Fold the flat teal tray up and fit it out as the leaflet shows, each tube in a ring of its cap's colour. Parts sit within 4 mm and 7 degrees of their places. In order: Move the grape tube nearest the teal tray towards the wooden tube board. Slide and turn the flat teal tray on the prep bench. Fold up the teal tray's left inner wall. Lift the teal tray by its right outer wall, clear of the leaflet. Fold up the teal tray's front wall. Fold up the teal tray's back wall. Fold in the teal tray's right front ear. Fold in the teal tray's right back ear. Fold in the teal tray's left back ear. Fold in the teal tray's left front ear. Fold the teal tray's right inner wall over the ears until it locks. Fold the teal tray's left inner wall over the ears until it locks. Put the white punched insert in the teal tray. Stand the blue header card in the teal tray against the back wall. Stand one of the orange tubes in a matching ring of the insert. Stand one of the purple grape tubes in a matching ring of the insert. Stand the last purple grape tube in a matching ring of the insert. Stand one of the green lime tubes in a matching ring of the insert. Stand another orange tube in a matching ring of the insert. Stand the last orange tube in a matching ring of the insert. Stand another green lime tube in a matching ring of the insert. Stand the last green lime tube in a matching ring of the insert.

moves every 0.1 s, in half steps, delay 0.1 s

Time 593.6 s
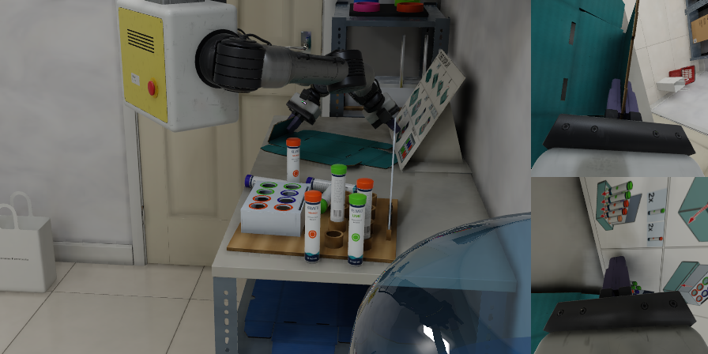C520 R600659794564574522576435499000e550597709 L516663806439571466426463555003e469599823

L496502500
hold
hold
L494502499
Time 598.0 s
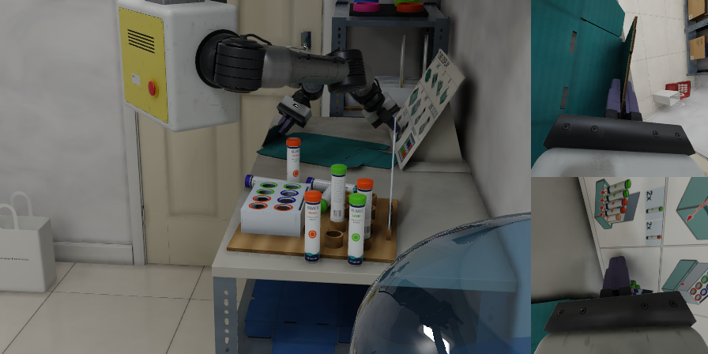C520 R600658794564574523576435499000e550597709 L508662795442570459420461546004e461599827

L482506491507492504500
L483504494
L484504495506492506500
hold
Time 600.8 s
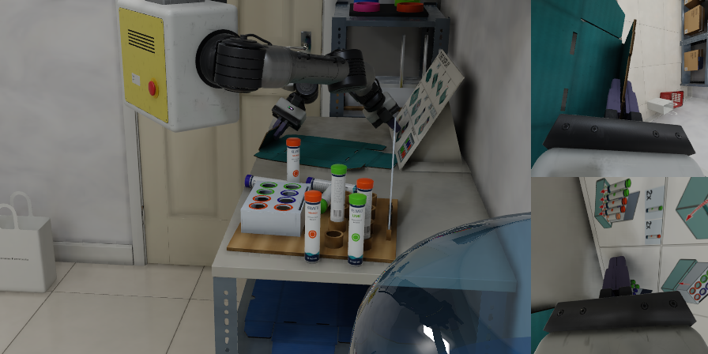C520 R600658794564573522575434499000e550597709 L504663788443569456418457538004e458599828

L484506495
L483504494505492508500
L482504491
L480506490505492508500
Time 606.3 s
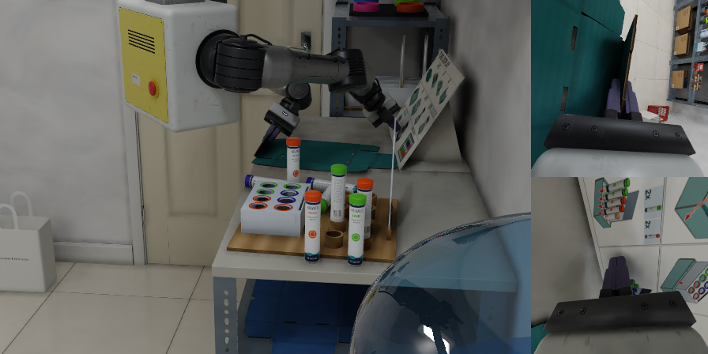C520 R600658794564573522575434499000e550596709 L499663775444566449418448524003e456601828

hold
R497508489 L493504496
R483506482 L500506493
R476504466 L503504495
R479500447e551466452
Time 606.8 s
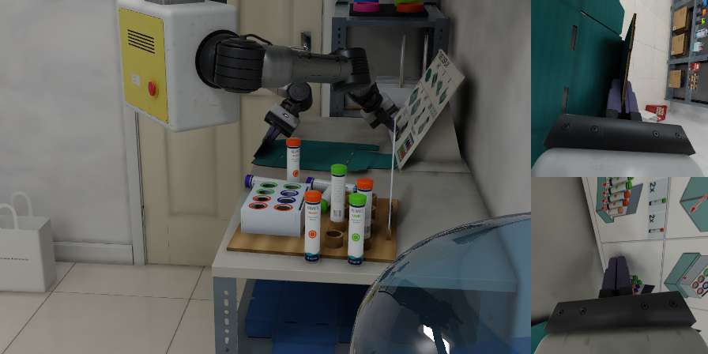C520 R597658790565573522575434499000e554594705 L499663773443565450419446523003e457601827

R487498433 L502500501
R494500423
R498504423
R504504437
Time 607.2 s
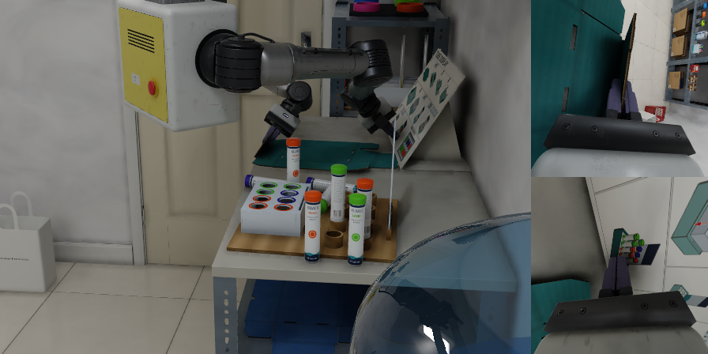C520 R595658775565573522575434499000e565588692 L499663774443564449419446522003e457601827

R513508461
R519508481
R513506494 L496500502
L491502504
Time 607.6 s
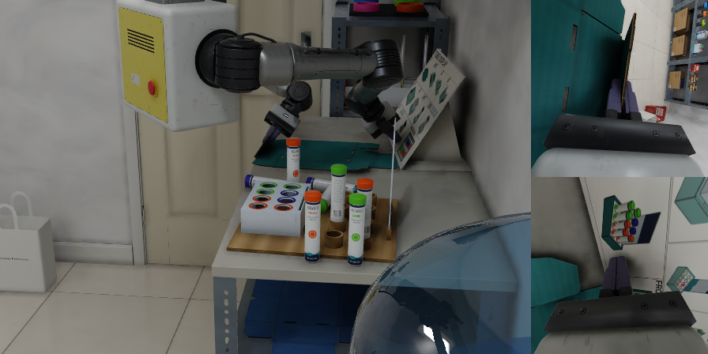C520 R596659770564573522575434499000e568588687 L499663774443565449419446523003e457601828

L485502505
L481502505
L481502505
hold
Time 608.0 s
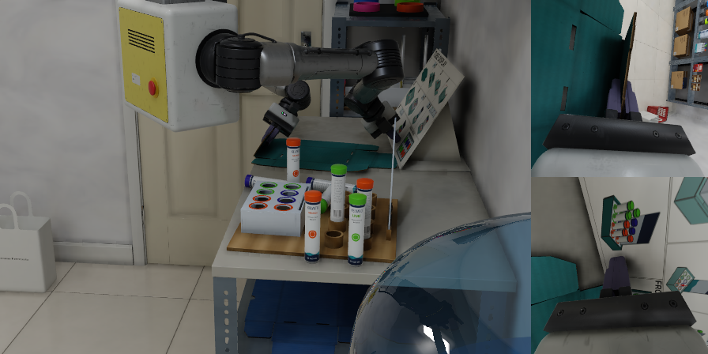C520 R596659770564574523576435499000e568588687 L498663774444566449418448523003e455601828

hold
hold
hold
L487504499
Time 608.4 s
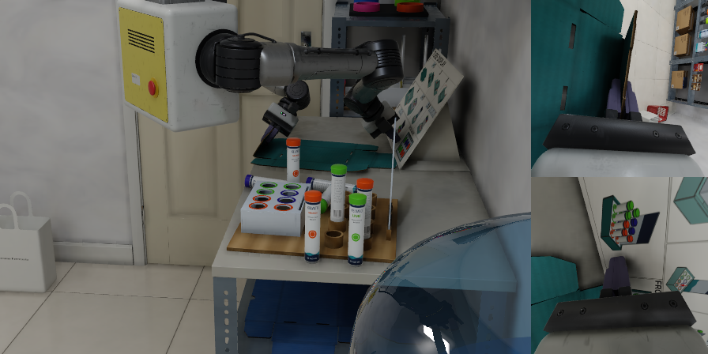C520 R596659770564574522576435499000e568587687 L498663774444566450418448523003e455601828

L485504498
L483504497503496507500
L482504496
R518506494 L479504496
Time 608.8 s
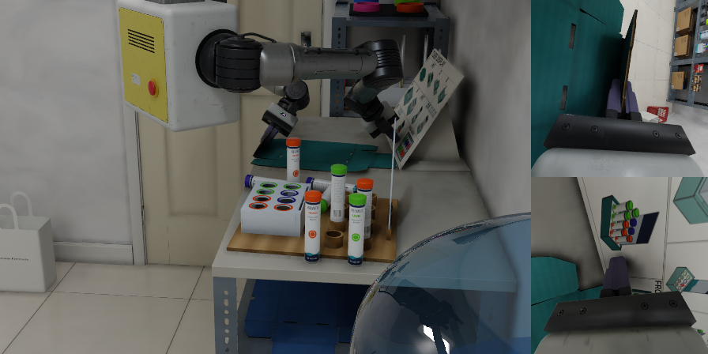C520 R595659770564574522576435499000e568587687 L497663773445566449417448522003e454601828

L479504496505496508500
L479504496
L479506496504496509500
L478506498
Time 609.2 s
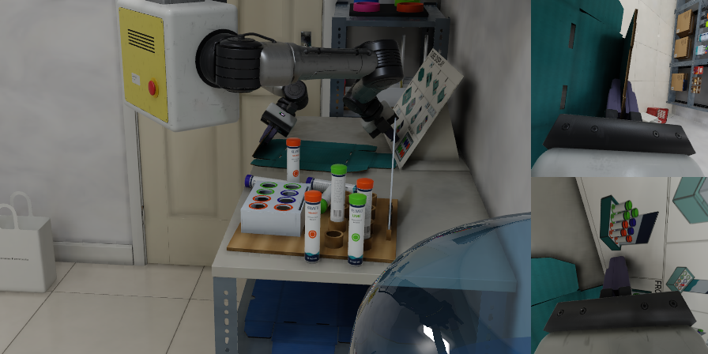C520 R595659770563574522576435499000e568587687 L497663772446566448417448521003e454601829

hold
hold
hold
hold
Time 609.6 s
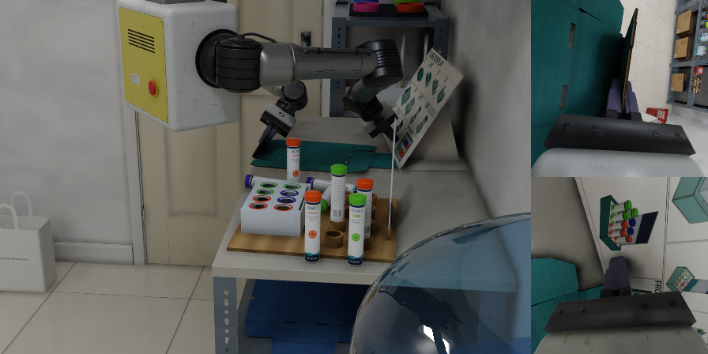C520 R595659770563574522576435499000e568587687 L497663772446566448417448521003e453601829

L478506498
L477504495504496509500
L475504494
L474506496504496512500
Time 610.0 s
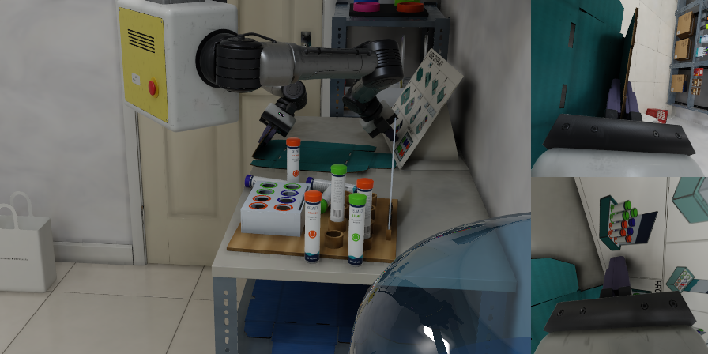C520 R594659770563574523576435499000e568587687 L496663772446566448417448520003e453601829

L474506496
L473506495
L473506495
L473506495504496512500
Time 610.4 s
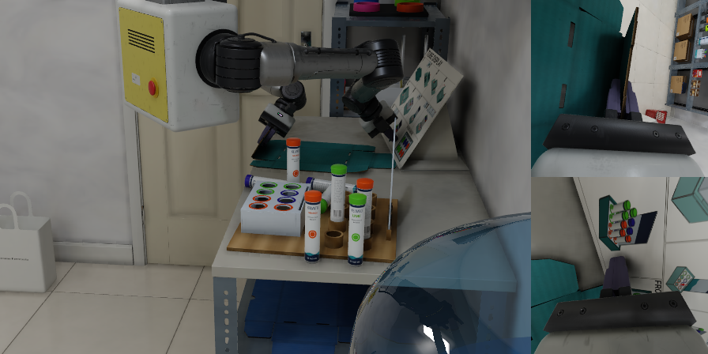C520 R594659770563574522576436499000e568587687 L496663771447566447417448519004e452601829

hold
L473506498
L473506498
hold
hold
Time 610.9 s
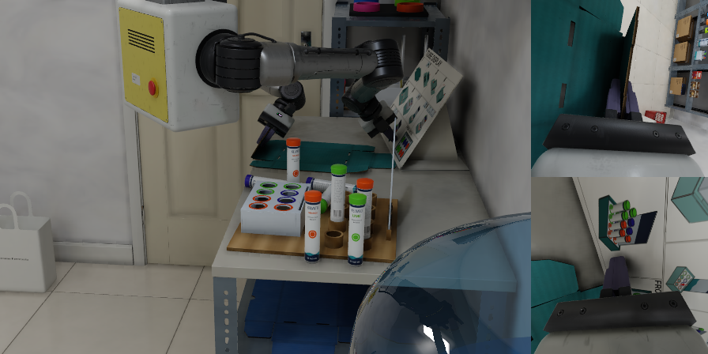C520 R594659770563574522577436499000e568587687 L495663770447566447417448518004e452601829

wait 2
L475506499
L473508498
L473506495504498512500e496496502
L473506495
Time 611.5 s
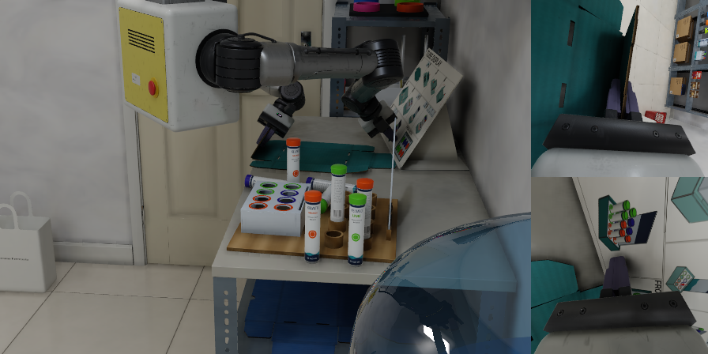C520 R594659770563575522577436499000e568587687 L495663770447566446417447517004e452601829

L472506497504498512500
L470508495
L470508495503498514500
L470508495
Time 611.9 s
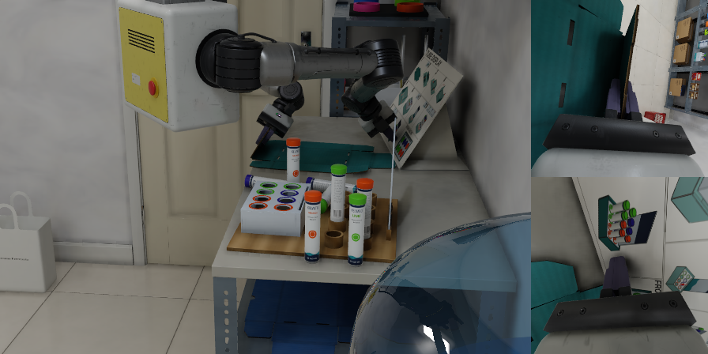C520 R594659770563575522577436499000e568587687 L494663769448566446417447517004e452601829

hold
L472506497
L472506497
hold
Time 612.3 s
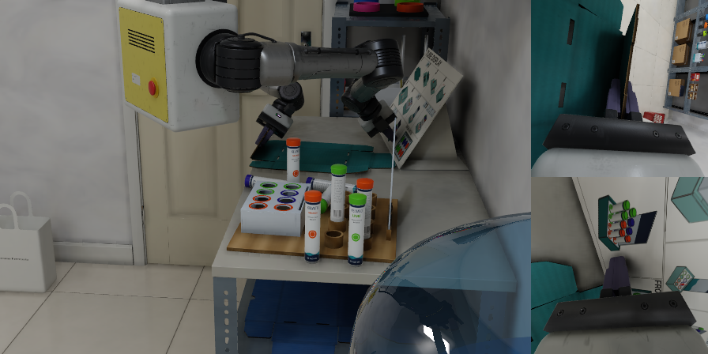C520 R594659770563575522577436499000e568587687 L494662769447566446417447516004e452601829

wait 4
L472508497
hold
hold
L471506498
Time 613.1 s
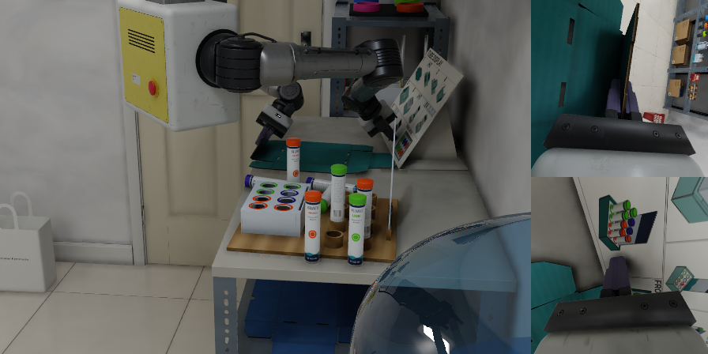C520 R594659770563574522576436499000e568587687 L494663769447566446417447516004e452601829

hold
hold
hold
hold
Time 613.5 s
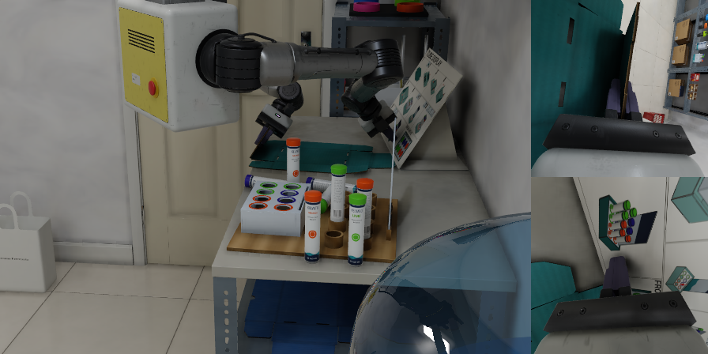C520 R594659770563575522577436499000e568587687 L494662769447566446417447516004e452601829

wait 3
L471508498
hold
hold
L471506498
hold
hold
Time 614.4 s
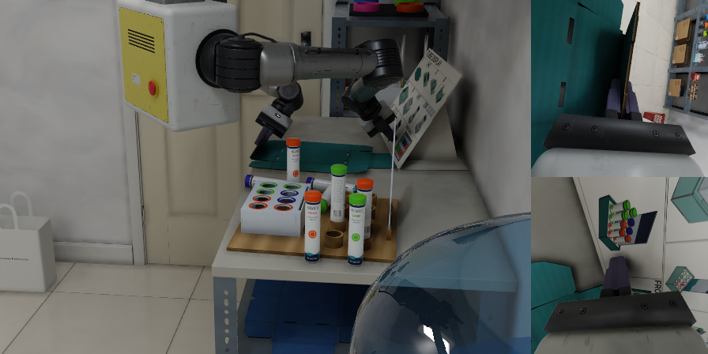C520 R593659770563575522577436499000e568587687 L494662769447566446417447516004e451601829

L471508498
hold
L469506497
hold
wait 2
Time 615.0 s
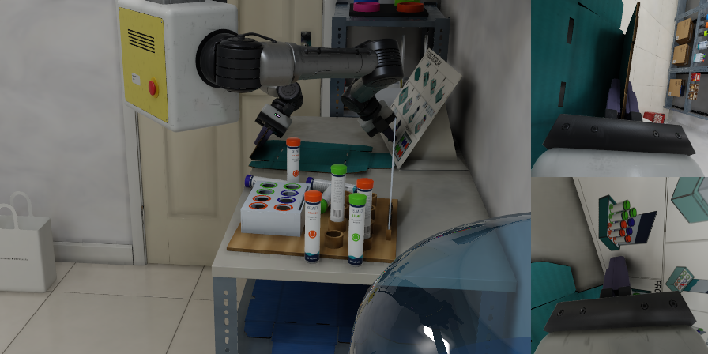C520 R593659770563575522577436499000e568587687 L494662769448566446417447516004e451601830

hold
hold
hold
hold
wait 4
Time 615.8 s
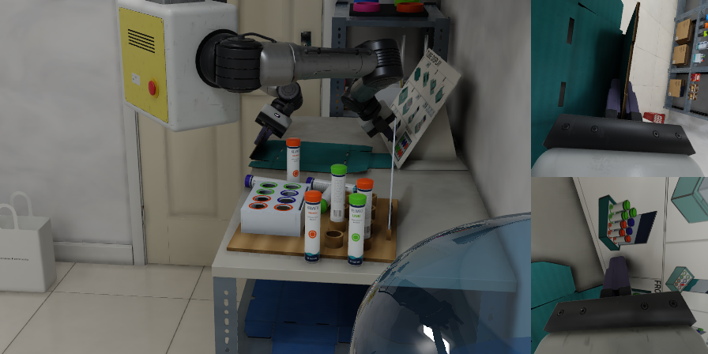C520 R593659770563575522577436499000e568587687 L494662769448566446417447516004e451601830

hold
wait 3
L469508500
hold
hold
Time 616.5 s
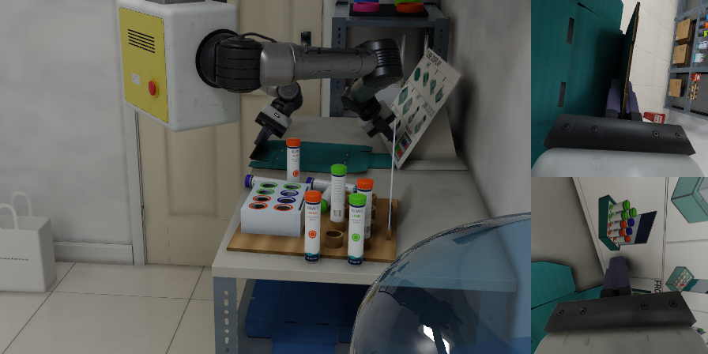C520 R593659770563575522577436499000e568587687 L493663769448566446417447516004e451601830

hold
hold
hold
hold
hold
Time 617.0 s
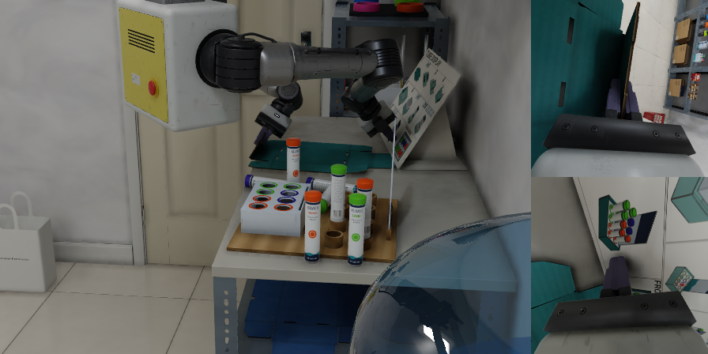C520 R593659770563575522577436499000e568587687 L493663769448566446417447516004e451601830

hold
hold
hold
hold
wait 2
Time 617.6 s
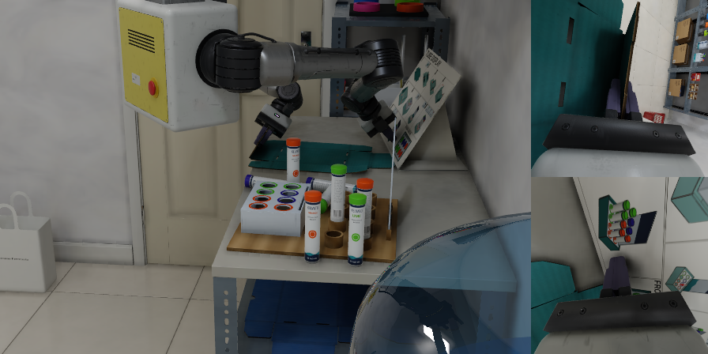C520 R593659770563575522577436499000e568587687 L493663769448566446417447516004e451601830

hold
hold
hold
hold
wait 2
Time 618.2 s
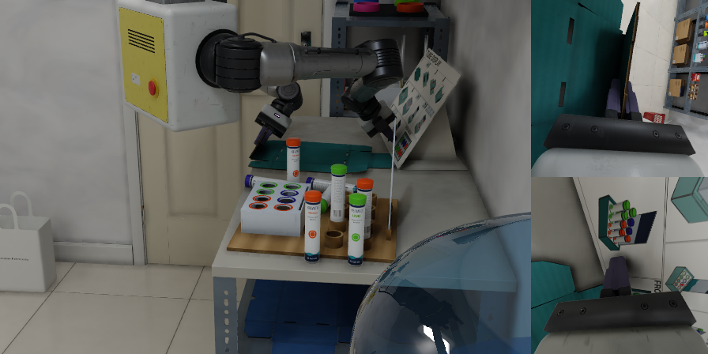C520 R593659770563575522577436499000e568587687 L493663769448566446417447516004e451601830

hold
R523502498e499498502 L483506494
R510498506e495496509 L494506491
R501498524e486502522 L503506492
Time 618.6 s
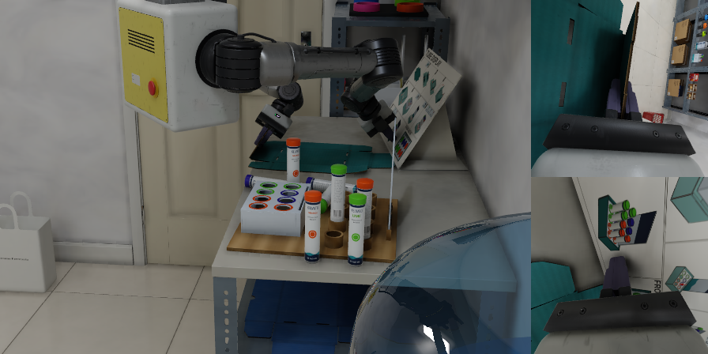C520 R593659771564574521576435499000e567587688 L494663768446565446418445515003e452601829

R496496540e479508534 L511504493
R501500543e477510533 L508502495498502503500
R509506534
R518510513
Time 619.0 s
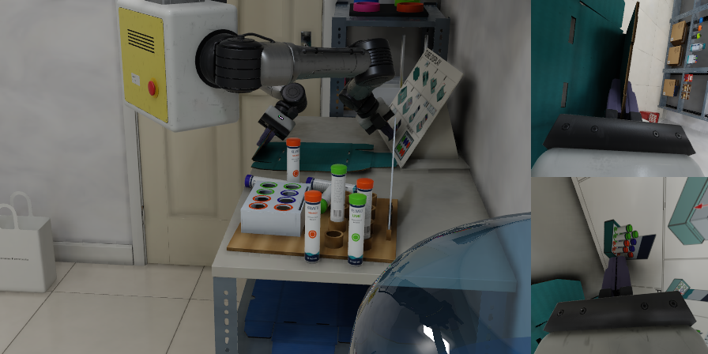C520 R594659779564573522575434498000e563589695 L495663768445565447419443514003e455602828

R522512502
L497502498
R524510496 L490502496
L486502496
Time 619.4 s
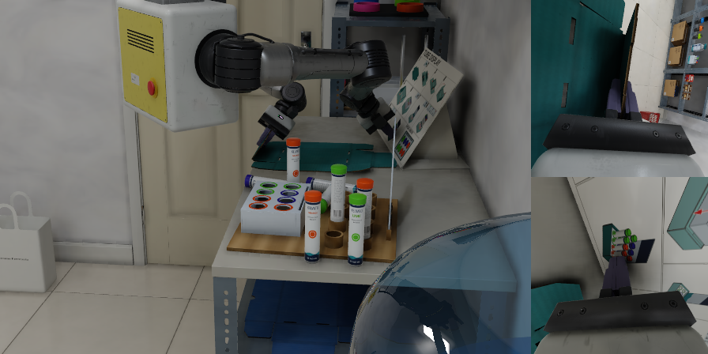C520 R594659779564574521575434499000e563589696 L495663768446565447419444514003e454601828

L484502495
L483504497
hold
hold
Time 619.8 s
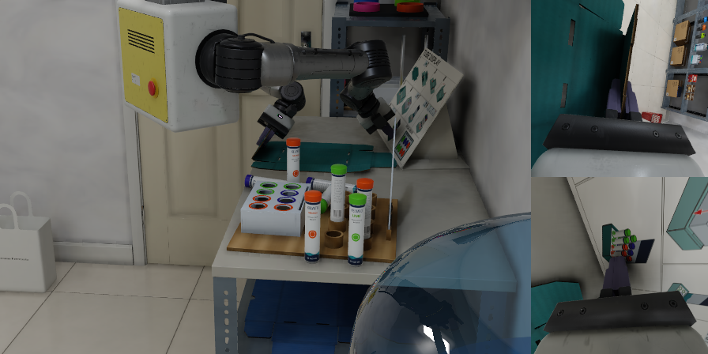C520 R594659779564574521576435499000e563589696 L495663768447566447418445514003e453601829

L484504495
hold
L483504494
hold
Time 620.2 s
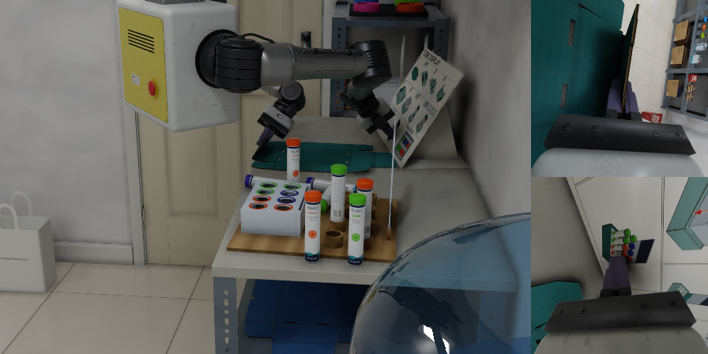C520 R594659779564574521576435499000e563589696 L495663768447566446418445514003e453601829

L481504493499500509500
L479504492
L477504491
L477504491501500510500
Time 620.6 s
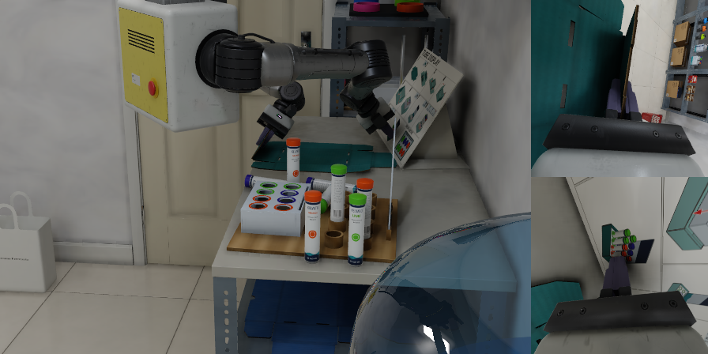C520 R594659779564574521576435499000e563589696 L495663768448566446417445514003e453602829

L476504492
L476506492
L475506491
hold
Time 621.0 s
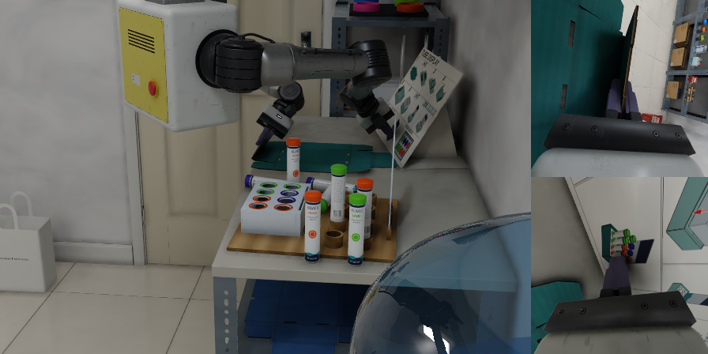C520 R593659779564574521576435499000e563589696 L495663767448565445417445513003e452602829

hold
L475506494500502512500
hold
hold
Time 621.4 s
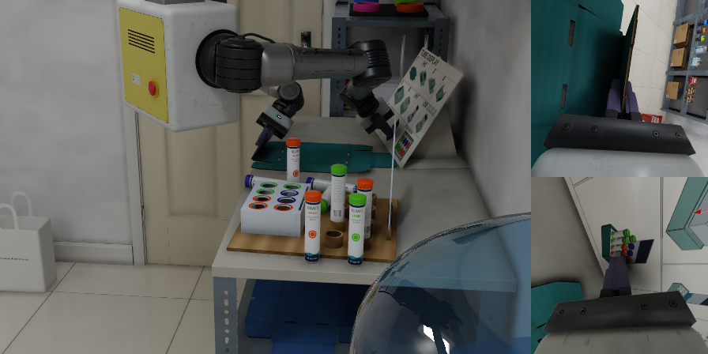C520 R593659780563574521576435499000e563589696 L494663767448565445417445513003e452602829

L475504491
L476504490501500510500
L476506490
L475506491
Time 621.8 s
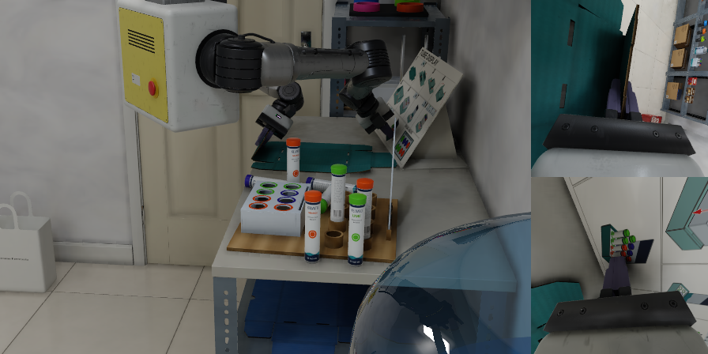C520 R593659780563574521576435499000e563589696 L494663766448566445417445513003e452602829

L475506491500500512500
L475506491
L473506490
L473506490
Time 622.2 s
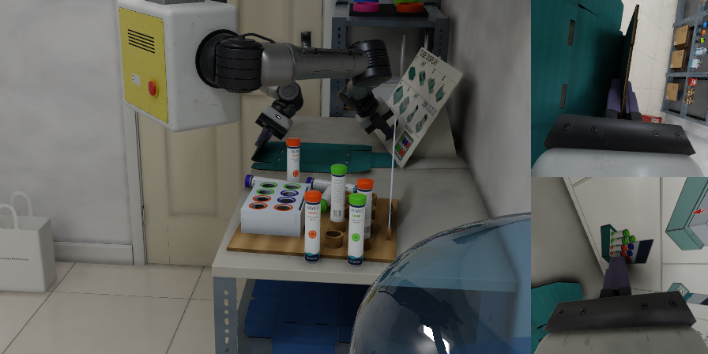C520 R593659780563574521576435499000e563589696 L494663766449565444417445512004e452602829

L475506491
R532512494 L475506491
hold
hold
L475506494503502511500
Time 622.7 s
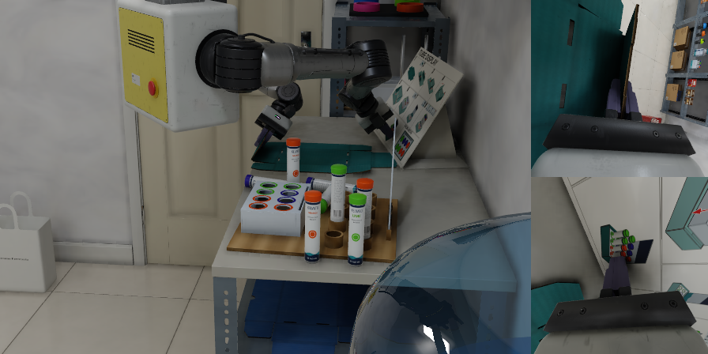C520 R593659780563574521576435499000e563589696 L494663765449565444417445512004e452602829

hold
L475506491
hold
L474506489500500512500
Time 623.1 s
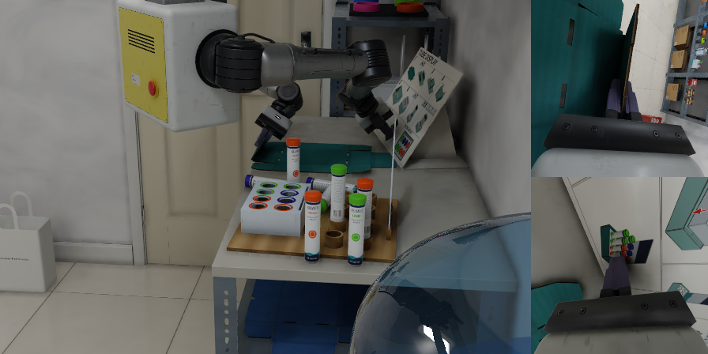C520 R593659780563574521576435499000e563589696 L494663765449566444417445511003e452602829

L474506489
L474506489
L474506489
L474506489
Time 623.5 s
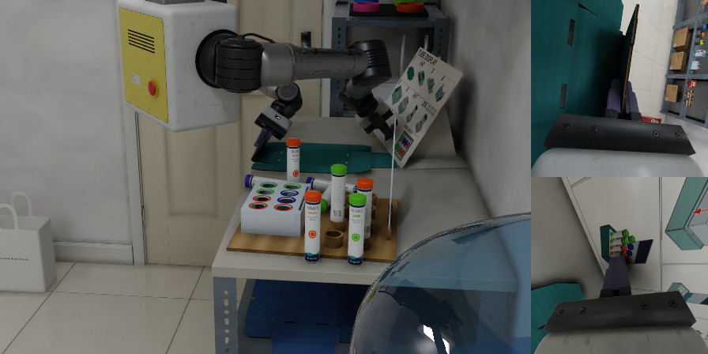C520 R592659780563575521576435499000e563589696 L494663764449565444417445511003e452602829

L474506489
L474504489500500512500
hold
L475506491
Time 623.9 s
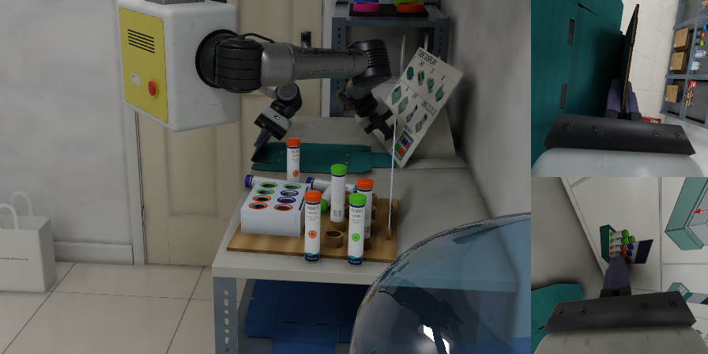C520 R592659779563575521576435499000e563589696 L493662764450565443417445510003e452602829

hold
hold
L475506491
hold
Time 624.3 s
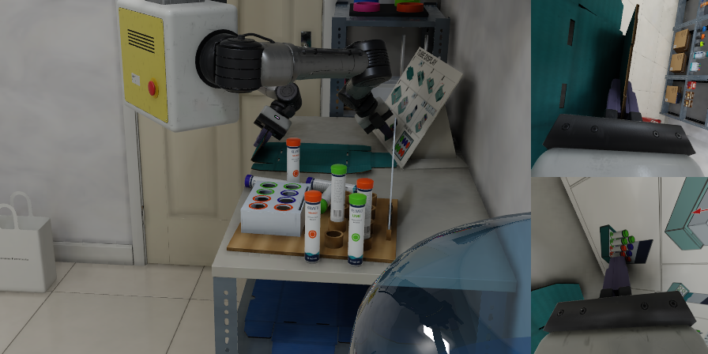C520 R592659780563575521576436499000e563589696 L493663764450565443417445510003e452602829

hold
L476506490
Le503498499
L476506490
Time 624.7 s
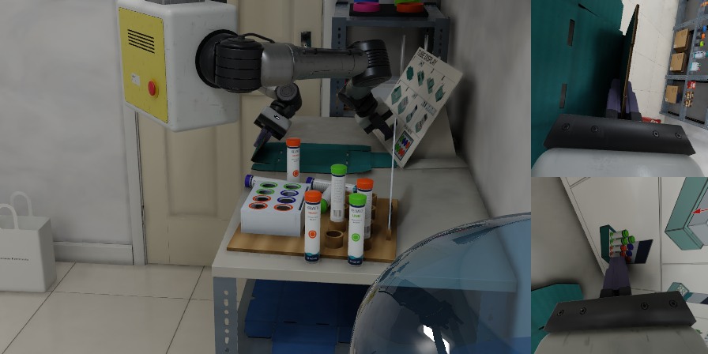C520 R592659780563575521576435499000e563589696 L493663763450565443417445510003e452602829

hold
L477506488
L477506488501502510500
hold
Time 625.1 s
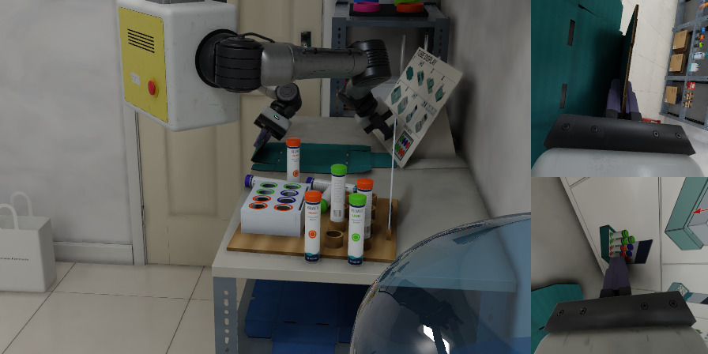C520 R592659779563575521576436499000e562589696 L493663763450565443417445510003e452602829

L479506489
L479506489501502510500
hold
hold
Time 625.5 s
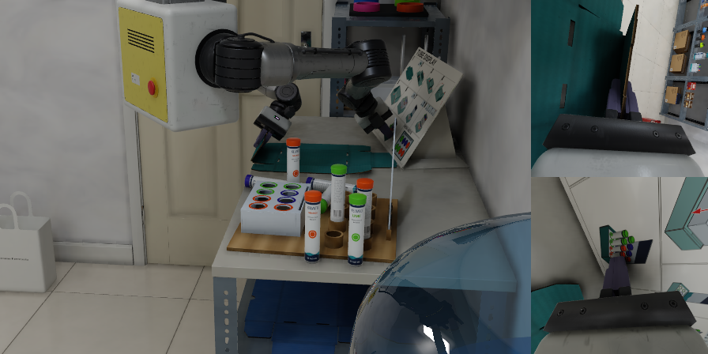C520 R592659779563575521576436499000e562589696 L493663763450566443417445510003e452602829

hold
L479504492
hold
L482506491
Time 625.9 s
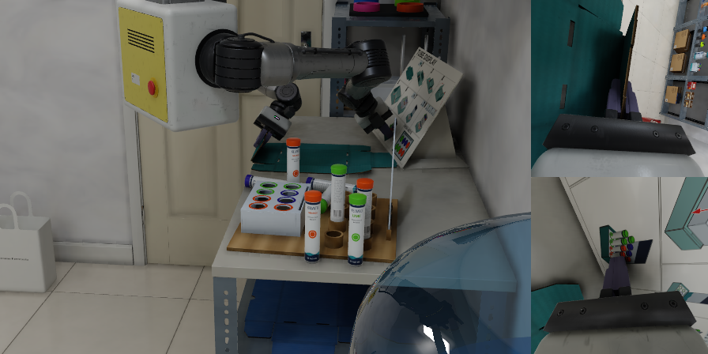C520 R592659779563575521576435499000e562589696 L493663763450566443417445510003e452602829

hold
hold
hold
L482504491
hold
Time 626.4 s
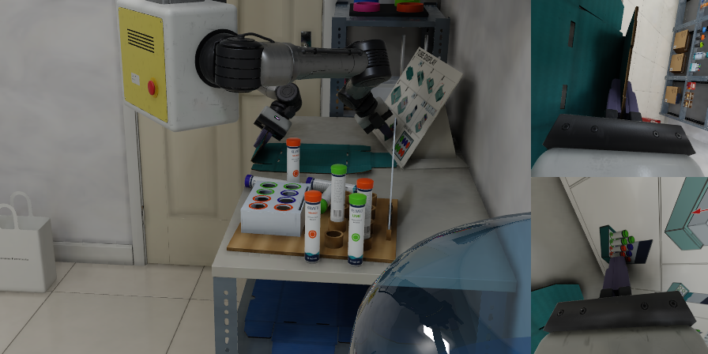C520 R592659779563575521576435499000e562589696 L494663763450565443417445510003e452602829

L483506489
hold
hold
hold
